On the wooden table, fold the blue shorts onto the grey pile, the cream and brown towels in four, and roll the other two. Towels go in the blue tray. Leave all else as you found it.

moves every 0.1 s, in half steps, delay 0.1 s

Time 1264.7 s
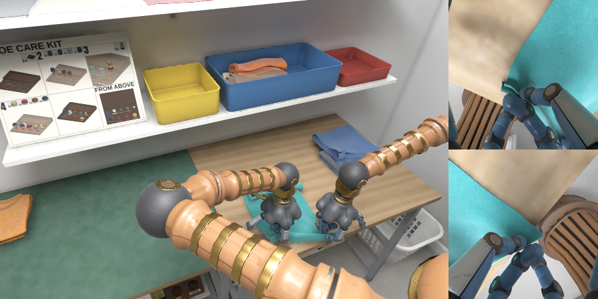C539 R594720401495600499521500402001t500494676i639500661m500515677r522500637e692613426 L551720401505600501480500598003t500505675i640500661m500483678r523500638e475610336

R499514501500492500500 L503524494500490500500
R499512501500492500500 L502522493500492500500
R500508500500494500500 L502512493501496501500
hold
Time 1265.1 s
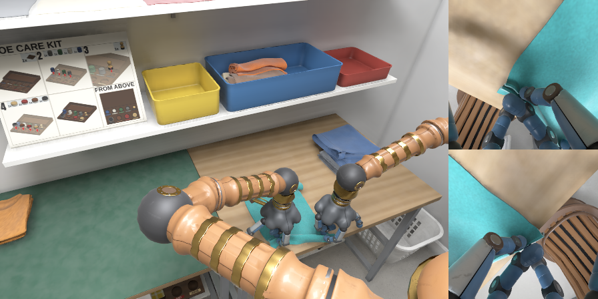C539 R593723402495600499526500403001t500494676i639500661m500515677r522500637e691615426 L551725400505600501474500597003t500505675i640500661m500483678r523500638e476614336

L501500499
hold
Lt500494496m500507497
Lt500513503m500493500
hold
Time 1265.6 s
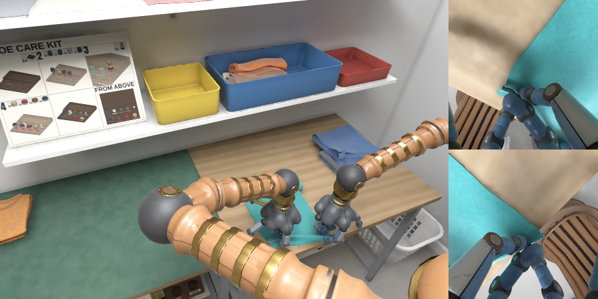C539 R593724402495600499527500404001t500494676i639500661m500515677r522500637e691615426 L551726400505600501474500597003t500505675i640500661m500483678r523500638e476614336

Lt500513503m500493500
Lm500493500
Lm500493500
Lm500493500
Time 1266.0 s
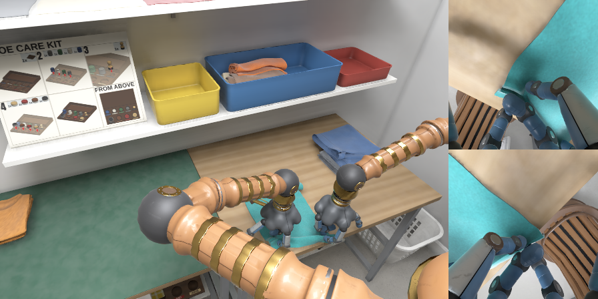C539 R593724402495600499527500404001t500494676i639500661m500515677r522500637e691615426 L551726400505600501474500597024t500519678i640500661m500476678r523500638e476614336

Lm500493500
Lm500492500
Lm500491501
Lm500490501
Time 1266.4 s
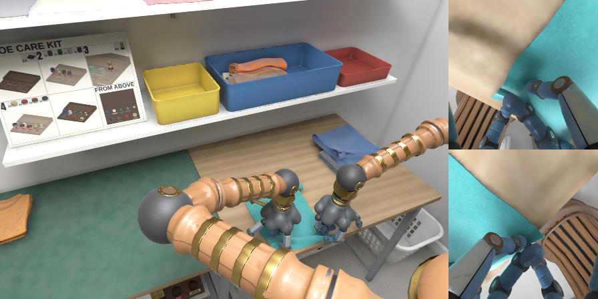C539 R593724402495600499527500404001t500494676i639500661m500515677r522500637e691615426 L551726400505600501474500597033t500520678i640500661m500467677r523500638e476614336

Lm500490501
Lm500490501
Lm500491501
Rt500489501m500507500
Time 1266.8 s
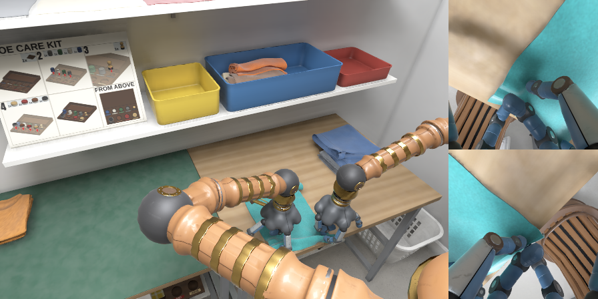C539 R593724402495600499527500404001t500494676i639500661m500515677r522500637e691615426 L551726400505600501474500597045t500520678i640500661m500456678r523500638e476614336

hold
Rt500487502
Rt500491503m500508500
Rm500508501
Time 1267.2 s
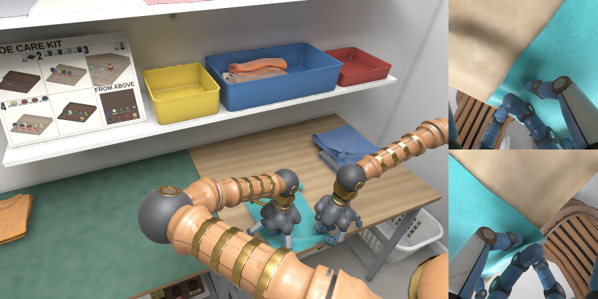C539 R593724402495600499527500404017t500483677i639500661m500520677r522500637e691615426 L551726400505600501474500597050t500520678i640500661m500451679r523500638e476614336

Rm500509501
Rm500511502
hold
hold
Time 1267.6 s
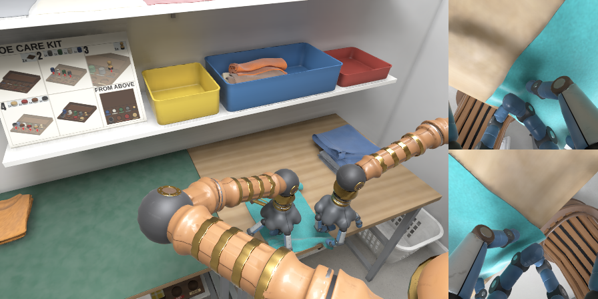C539 R593724402495600499527500404032t500478679i639500661m500530678r522500637e691615426 L551726400505600501474500597050t500520678i640500661m500451679r523500638e476614336

hold
R503482497 L501480496500498500500
R501468496500498500500e500476503 L503460492e494476497
R501462496 L503452492500498500500e494470497
